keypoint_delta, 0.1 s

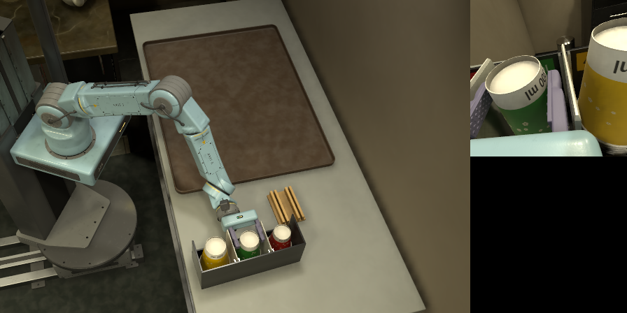R 84 1392 678, 31 0 -95, -95 -1 -31, 64. Base. Camera 2335, 4 82 58, 100 -5 0

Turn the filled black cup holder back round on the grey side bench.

R497483503 B500500500
